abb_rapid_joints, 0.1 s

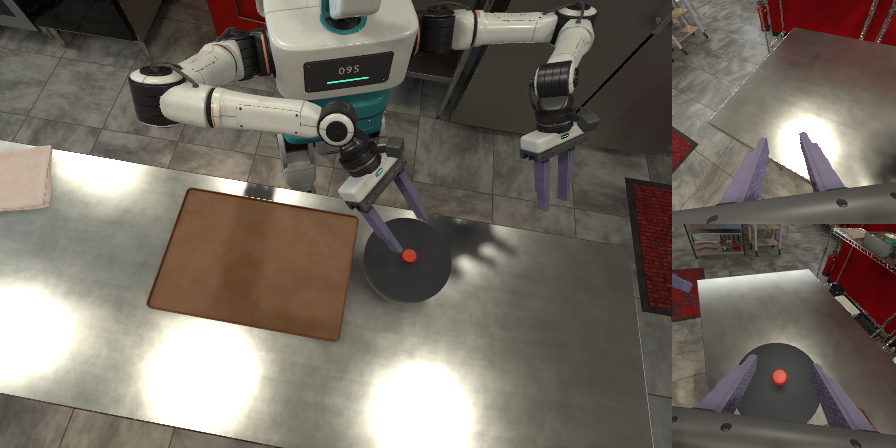R joints 125 27 -101 102 -89 52 43, 538 38 1190, 56 46 -69, 65 -76 2, 80. L joints 118 75 -94 119 -108 84 57, 515 388 1147, 64 17 -75, 25 -97 0, 46. Torso joints 379. Camera 764 -176 1883, -35 10 -93, 20 98 3
T_ROB_R: MoveAbsJ [124.8,26.5,-101.1,102.5,-89.2,51.6,43.0], vmax, fine, tool0;
T_ROB_R: g_MoveTo 79.6;
T_ROB_L: MoveAbsJ [118.5,75.5,-94.4,119.0,-107.7,84.2,57.0], vmax, fine, tool0;
T_ROB_L: g_MoveTo 45.9;
Set_torso [379.4];

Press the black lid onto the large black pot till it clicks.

Stop;
